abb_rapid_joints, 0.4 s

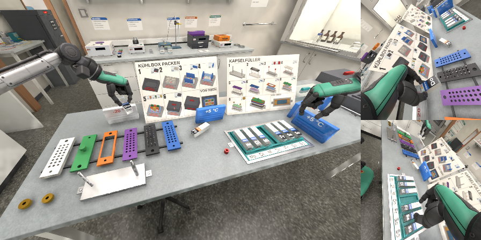R joints 74 64 -48 62 106 -94 -69, 517 -445 1048, 0 1 -100, 40 92 0, 17, tips 15 24 124, 15 70 126, 6 43 74, -10 40 66, -21 39 59. L joints 91 59 -78 83 106 -66 -31, 573 264 1044, 0 -1 -100, -62 79 -1, 11, tips 15 -28 124, 15 -64 125, 7 -45 63, -10 -43 56, -22 -42 51. Torso joints 278. Base. Head 3 36. Camera 125 6 1341, 75 4 -66, 5 -100 0
T_ROB_R: MoveAbsJ [73.9,64.2,-47.7,61.7,106.5,-93.8,-68.7], vmax, fine, tool0;
T_ROB_R: g_MoveTo 17.3;
T_ROB_R: Set_thumb [14.8,24.1,123.9];
T_ROB_R: Set_index [14.7,69.8,125.9];
T_ROB_R: Set_middle [6.2,43.1,74.0];
T_ROB_R: Set_ring [-9.9,40.0,65.8];
T_ROB_R: Set_little [-21.5,39.3,59.3];
T_ROB_L: MoveAbsJ [90.8,59.1,-77.5,82.7,105.7,-65.7,-31.3], vmax, fine, tool0;
T_ROB_L: g_MoveTo 11.2;
T_ROB_L: Set_thumb [14.7,-28.4,124.5];
T_ROB_L: Set_index [15.0,-64.1,125.4];
T_ROB_L: Set_middle [6.9,-45.1,62.6];
T_ROB_L: Set_ring [-10.2,-43.4,55.7];
T_ROB_L: Set_little [-22.0,-41.7,50.6];
Set_torso [278.5];
Set_base [0.0,0.0,0.0];
Set_head [2.9,35.9];

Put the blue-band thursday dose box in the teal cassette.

T_ROB_R: MoveAbsJ [73.9,64.0,-47.7,61.5,106.4,-93.8,-68.8], vmax, fine, tool0;
T_ROB_R: g_MoveTo 16.8;
T_ROB_R: Set_thumb [14.9,23.9,123.9];
T_ROB_R: Set_index [14.5,69.3,125.8];
T_ROB_R: Set_middle [6.1,43.3,74.3];
T_ROB_R: Set_ring [-10.0,40.1,65.8];
T_ROB_R: Set_little [-21.4,39.6,59.4];
T_ROB_L: MoveAbsJ [90.8,59.0,-77.6,82.6,105.7,-65.8,-31.3], vmax, fine, tool0;
T_ROB_L: g_MoveTo 0.0;
T_ROB_L: Set_thumb [15.7,-42.6,120.6];
T_ROB_L: Set_index [17.0,-50.5,121.3];
T_ROB_L: Set_middle [6.9,-45.2,62.7];
T_ROB_L: Set_ring [-10.3,-43.7,55.4];
T_ROB_L: Set_little [-21.6,-41.7,50.6];
Set_base [3.1,-75.9,3.8];
